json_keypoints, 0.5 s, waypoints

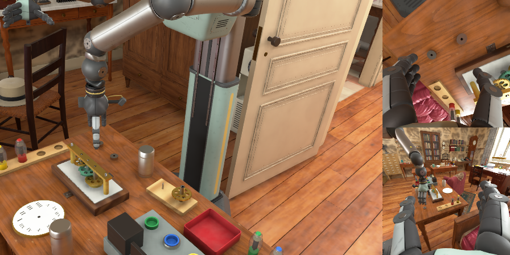R 536 -347 358, 41 91 -7, 91 -40 8, 126, tips 0 -75 145, 23 74 147, 0 74 147, -23 74 147. L 519 49 87, -1 -1 -100, 55 83 -1, 112, tips 0 66 146, 23 -64 147, 0 -63 147, -23 -64 147. Base. Camera 1090 978 791, -64 -57 -52, -71 70 10
{"right": {"points": [487.0, -456.3, 365.9, 469.3, -317.6, 351.4, 602.5, -376.4, 363.6], "thumb": [0.0, -75.3, 145.1], "index": [23.0, 73.6, 146.7], "middle": [0.0, 73.6, 146.7], "ring": [-23.0, 73.6, 146.7]}, "left": {"points": [519.9, 50.2, 206.7, 555.7, 103.8, 86.0, 482.8, -5.7, 87.4], "thumb": [0.0, 66.0, 145.5], "index": [23.0, -64.0, 147.0], "middle": [0.0, -63.3, 146.9], "ring": [-23.0, -63.7, 147.1]}, "base": [0.0, 0.0, 0.000]}

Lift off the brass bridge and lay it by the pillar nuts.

{"left": {"points": [586.6, 127.2, 260.2, 632.5, 143.8, 139.6, 538.7, 108.3, 140.7], "thumb": [0.0, 52.9, 144.8], "index": [23.0, -43.3, 146.9], "middle": [0.0, -42.6, 146.8], "ring": [-23.0, -43.7, 147.1]}, "base": [0.1, -0.1, 0.000]}
